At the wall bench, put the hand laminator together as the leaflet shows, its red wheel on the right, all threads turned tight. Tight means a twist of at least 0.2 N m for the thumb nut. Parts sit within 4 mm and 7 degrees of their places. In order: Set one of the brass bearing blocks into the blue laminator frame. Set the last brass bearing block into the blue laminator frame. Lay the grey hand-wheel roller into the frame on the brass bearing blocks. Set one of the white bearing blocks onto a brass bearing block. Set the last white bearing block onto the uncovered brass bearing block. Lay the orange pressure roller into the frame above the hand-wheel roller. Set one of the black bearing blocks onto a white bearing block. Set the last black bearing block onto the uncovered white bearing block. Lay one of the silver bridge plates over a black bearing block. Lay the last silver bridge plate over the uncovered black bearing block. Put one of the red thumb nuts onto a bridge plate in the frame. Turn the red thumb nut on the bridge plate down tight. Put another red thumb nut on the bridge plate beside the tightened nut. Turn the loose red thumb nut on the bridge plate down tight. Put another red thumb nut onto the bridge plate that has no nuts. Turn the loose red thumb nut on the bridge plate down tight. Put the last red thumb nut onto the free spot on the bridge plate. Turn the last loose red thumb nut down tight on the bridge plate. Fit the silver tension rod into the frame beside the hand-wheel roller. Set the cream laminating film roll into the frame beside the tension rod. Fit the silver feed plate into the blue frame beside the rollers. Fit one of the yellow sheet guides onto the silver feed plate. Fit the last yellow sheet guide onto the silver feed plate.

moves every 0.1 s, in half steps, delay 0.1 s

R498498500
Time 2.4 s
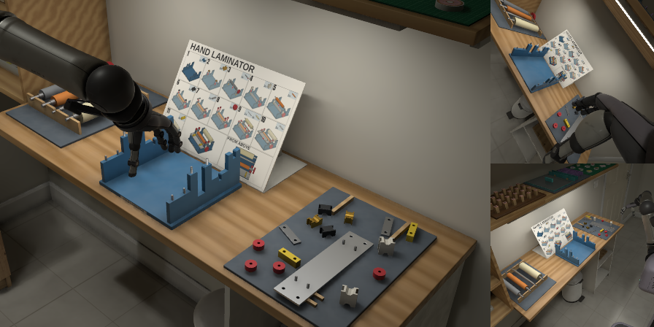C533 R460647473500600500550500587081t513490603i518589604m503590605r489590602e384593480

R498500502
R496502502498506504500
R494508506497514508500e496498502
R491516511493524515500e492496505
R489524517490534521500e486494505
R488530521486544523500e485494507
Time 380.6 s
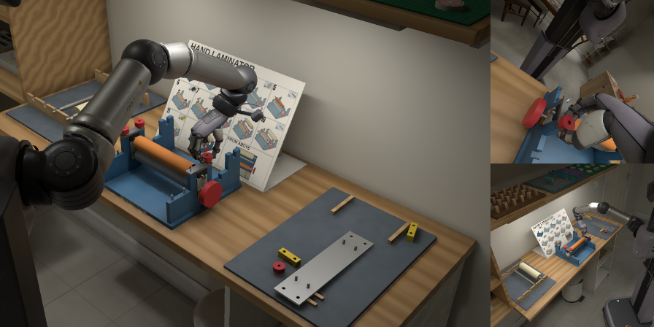C533 R481699559500600500408500460019t512524604i520556605m505556605r492534552e451625526

R498496498500642500500t503520493i498490496m499490496r500500498
R496496498500652500500t502517495i499491497m500492497r500500498
R496496500500654500500t502515496i499493498m500493498r500500498e471428462
R496496500500656500500t502514496m500494498r500501498
R498496500500656500500
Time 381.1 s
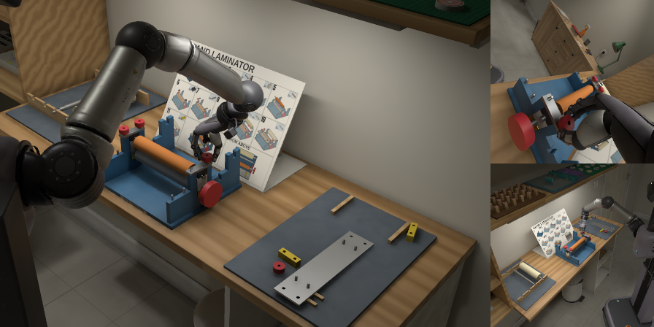C533 R480699559500600500414500551020t512522605i520555605m505555605r492534549e450614520

R498496500500654498500t502514496i499495499m500495498r500501499
R498496500500654498500r500501499
R498496500500654498500e405462485
R498498500500654498500t503514496
R498498498500654498500
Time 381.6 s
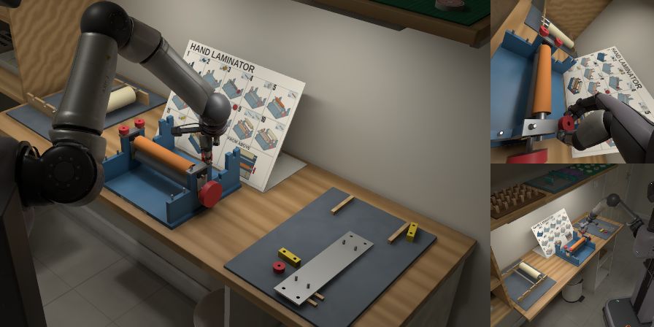C533 R480699559500600500501500600020t512522605i520555605m505555605r492535547e437603515

R498498500500654498500
R498498500502648498500
R496496498502608498500t503516496i499494498r499501499
R496496500502564498500
Rm499494498
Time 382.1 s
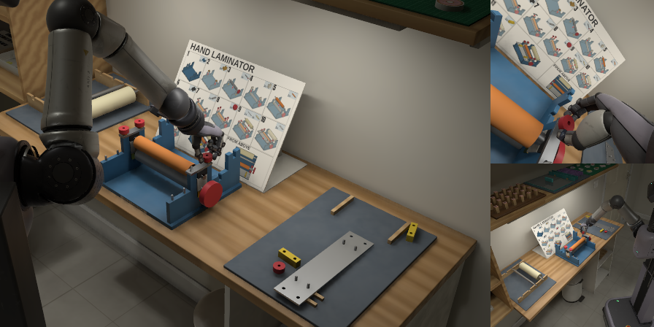C533 R480699559500600500581500559020t512523604i521555605m506556605r491536547e423600513

R498496500
hold
hold
R498496500500488500500t502511497i499495498m500496498
R498496500500470500500t501504499i500498499m500499499
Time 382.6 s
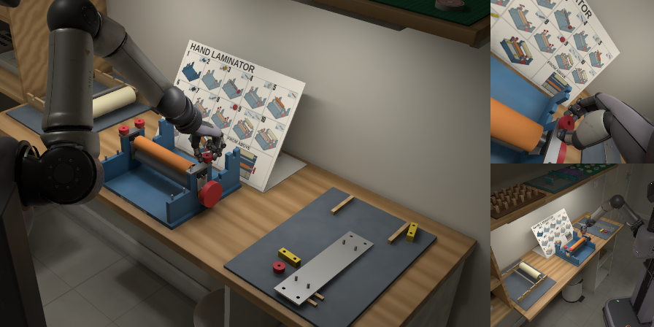C533 R480699559500600500585500553020t512523605i521555605m505555605r491536547e423600513

R500498500500434500500t500499500i500501500m500501500
R498498500500398500500t500498500i500502500m500502500
R498498500500372500500t499498499i500504500m500504500
R498498498500358500500t499498499i500504500m500504500
R500500498500354500500t499498500
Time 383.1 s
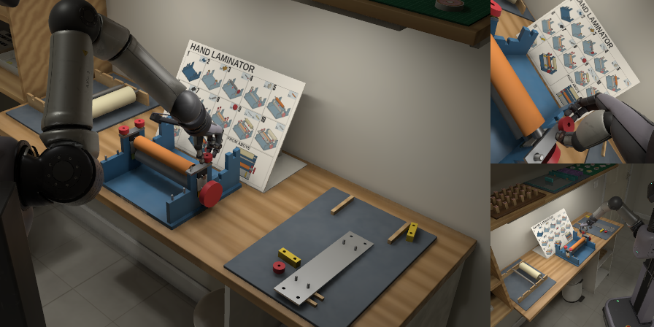C533 R480698559500600500545500589027t513519604i521558605m505558605r491536547e423602515

R500500496500352500500
R498500496500352502500
R498500496500352502500
R498498494500354502500
R500498494498354500500
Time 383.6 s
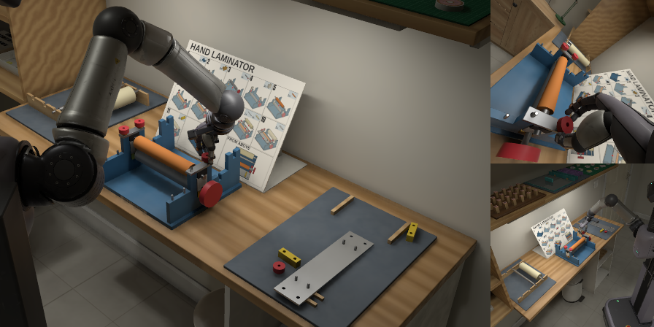C533 R480699559500600500450500586031t512517605i521560605m505560605r491536547e442606517

R498498494498354500500r500499501
R498498496498354500500r500499504
R498500496498354502500t500501500i499500500r500499505
R500500498498354502500m501500500r500500505
R500498498500354502500r501499504e502560530
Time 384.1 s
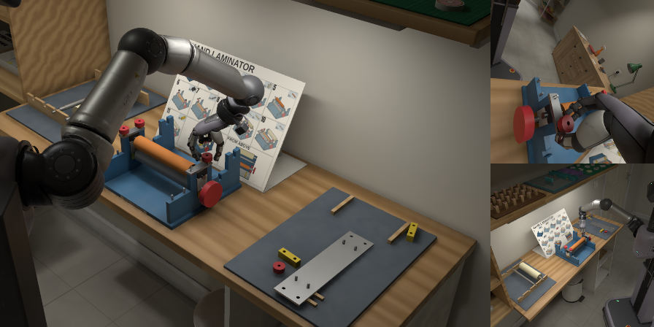C533 R480699559500600500400500506030t512518605i520560605m505560605r491535551e451618522

R498498498500360500500r501499504
R498496498500398500500
R498496498500440500500
R498498498
R500498498500492500500
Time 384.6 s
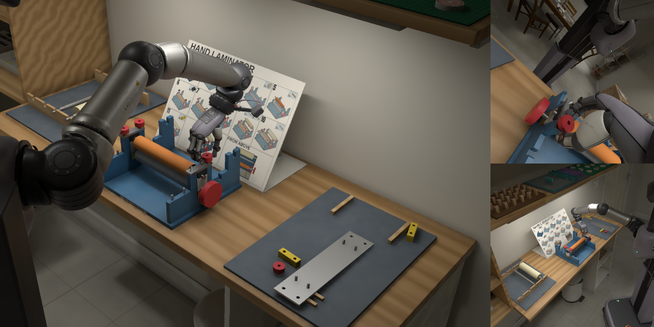C533 R480699559500600500422500437030t512518605i520560605m506560605r492534555e449627527

hold
R498498498
Rt500505500i500497500m500496500
R498498498500502500500t500506500i500496500m500495500
R498498498
R498498498500506500500t500501500i500496500m500499500
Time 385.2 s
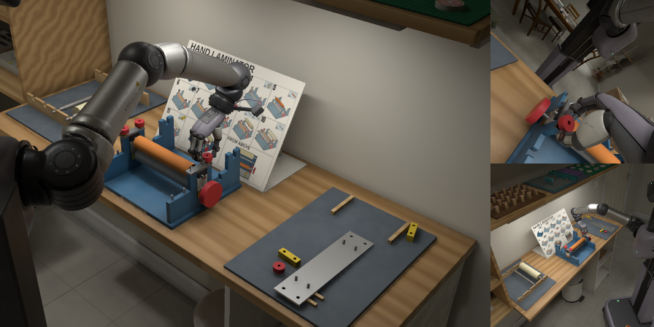C533 R480699559500600500423500436024t512521605i520558605m506558605r492534555e449627528

R498498498500508500500t502515496i499494499m499493498r500500499
R498498498500516500500t503528488i498488496m499487494r500500497
R498498498500526500500t504534485i498485495m499484493
R498498498500546500500t504528488i498487496m500487494
R498498496500568500500t505527489i498486496m500487495r500500498
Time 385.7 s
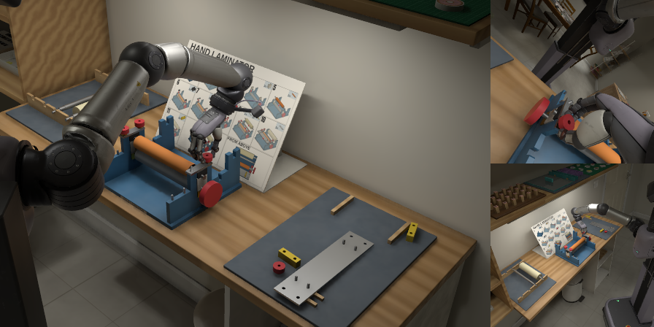C533 R480699559500600500419500442019t511525604i520556605m505555605r492534553e450627527

R498498496502600500500t504520493i498490497m500490497r500500498e518462475
R498498496502626500500t504516495i499493498m500493498r500500498
R498498498500644500500t503515495r500500498
R496498498500650500500t503514496r500500498
R496498498500654500500i499494498m500494498r500500498e469428466
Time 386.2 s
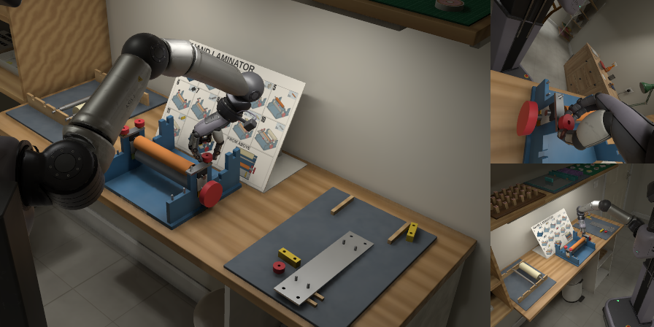C533 R481699559500600500400500502020t512524604i520556605m505555605r492534550e452620523

R496496498500654500500t503515496r500501498
R498496498500656500500t503518495i499494499m500494498
R498498498500656500500t503519494i499493498m500493497
R498498498500656498500r499501499
R496498498500656498500t503518494
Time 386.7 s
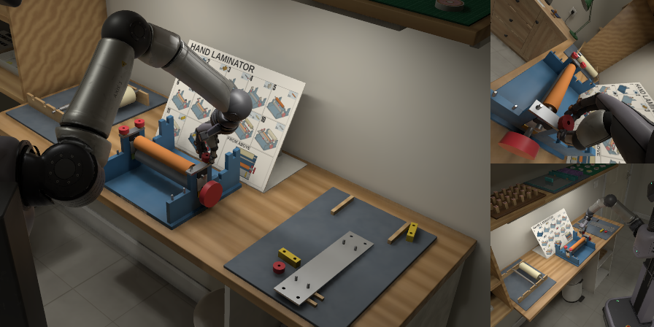C533 R481699559500600500451500587020t512523605i520555605m505555605r492535548e443607517

R496498498500654498500t504518495i499494499m499494498
R496498500500654500500
R496498500500654500500t504519494i499494498
R496498500500648498500
R496496500500610498500t504517495
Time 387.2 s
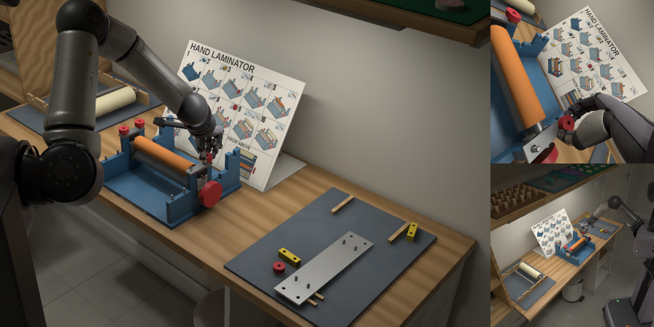C533 R481699559499600500550501587020t512523605i520555605m505555605r491536547e424602516

hold
R498496502t504518494i498492498m500493497
Rt504519494
hold
Rt503520493
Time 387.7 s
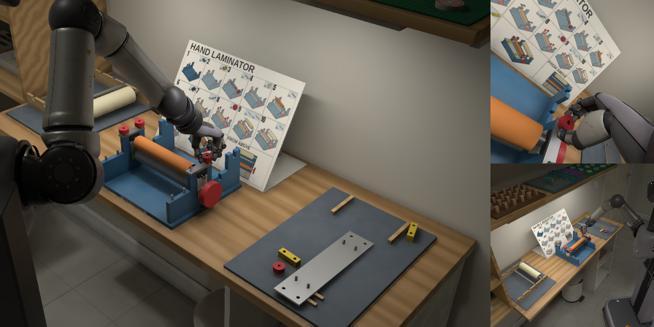C533 R480699558499600500584501554020t512523604i520556605m505555605r491536547e424599513

Rt502515496i499493498m500494498
R498498502500488498500t501505499i500498500m500498500
R498498502500472498500t500499500i500501500m500501500
R498498502500434500500t500498500i500502500m500502500
R496498502500398500500t500497500i500504500m500504500
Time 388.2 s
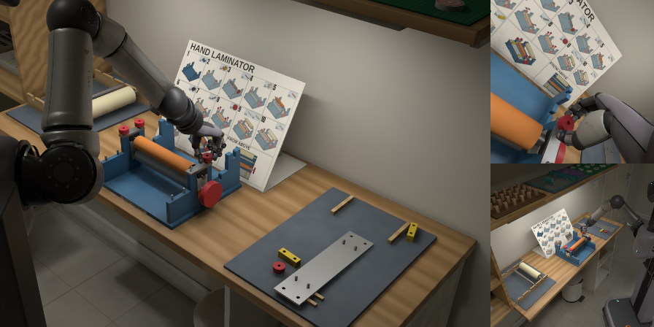C533 R480699559500600500580500560023t513521605i520557605m504555605r491536547e423600513

R498498500500370500500
R498498498500358500500i500501500
R500498496502354502500
R500498496502352502500
R498498496500352502500
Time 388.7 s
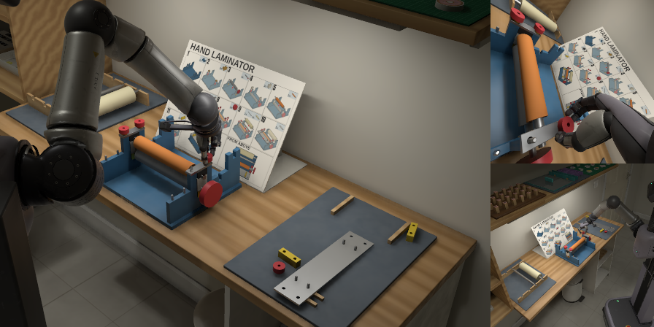C533 R480699559500600500507500600029t513518605i520559605m504559605r491536547e429603517

R498498496500352500500
R496500496500354502500t500500499m500501500r500499502
R498500496500354502500r500499503
R500500496498354502500
R500498496498354500500
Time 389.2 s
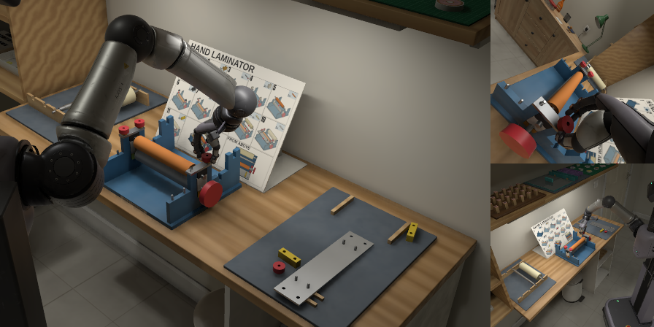C533 R480699559500600500420500560029t513518604i520559605m504560605r491535549e446611520

R500498496498354500500r500500501
R498498498500354500500t500500501i500501500m501500500r501499503
R498498498500354500500r501499504e500558528
R498498498500360502500r500499504
R498498498498398502500r500500503
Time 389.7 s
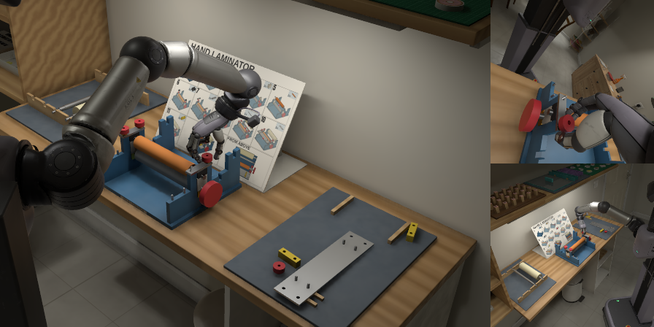C533 R480699559500600500406501467030t513518605i520560605m505560605r492534553e451624526

R498498498498440500500r500500502
hold
R498498498
hold
hold
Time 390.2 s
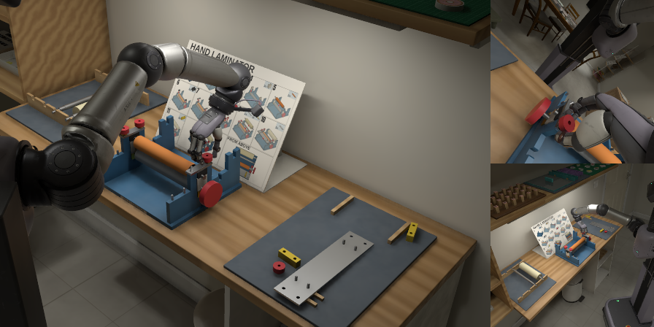C533 R480699559500600500423500436029t513518605i520560605m505560605r492534555e449628528

Rt500506500i500497500m500496500
R498498498500502500500i500496500m500495500
R498498498500506500500i500496500m500495500
R498498498500510500500t500501499i500496500
R498498498502516500500t501515495i499495498m500494497r500500499
R500498498502526500500t503527490i499489497m499488495r500500497
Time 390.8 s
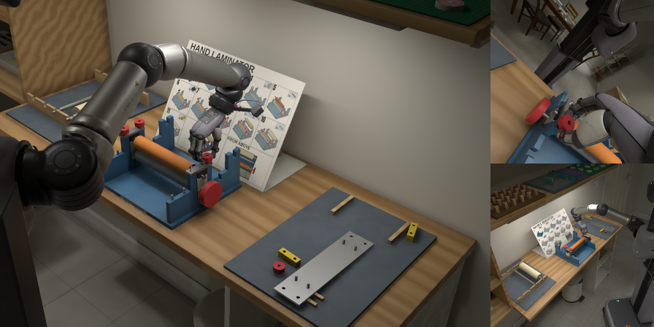C533 R480699559500600499422500437023t513522605i520557605m505556606r492534555e449628528

R500498498500546500500t504530488i499487496m499487494
R498496498500568500500m499487494
R498496496500600500500t504527489r500500498
R498496496502626500500t504525490i498488496m500488495r500500498e512448471
R498496496500644500500t503522492i498490497m500489496r500500498
